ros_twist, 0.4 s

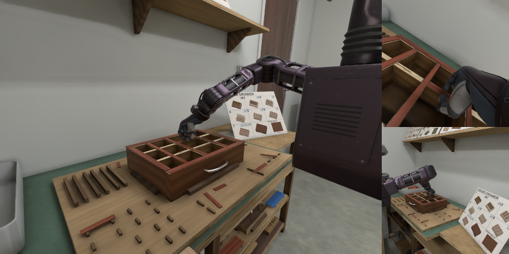R 492 132 98, -4 20 -98, 98 18 0, 6, tips 15 25 90, 15 49 92, 5 38 53, -9 36 47, -18 35 43. Base. Camera -71 466 322, 82 -52 -25, -54 -84 0

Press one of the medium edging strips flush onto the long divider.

twist: {linear: {x: -0.033, y: -0.029, z: 0.020}, angular: {x: 0.00, y: 0.00, z: 0.00}}
gripper: {position: 0.014}
thumb: {thumb_x: 0.000, thumb_y: -0.004, thumb_z: 0.000}
index: {index_x: -0.001, index_y: 0.016, index_z: 0.000}
middle: {middle_x: 0.000, middle_y: -0.001, middle_z: 0.017}
ring: {ring_x: 0.000, ring_y: -0.004, ring_z: 0.017}
little: {little_x: 0.000, little_y: -0.004, little_z: 0.010}
cmd_vel: {linear: {x: 0.000, y: 0.000}, angular: {z: 0.000}}
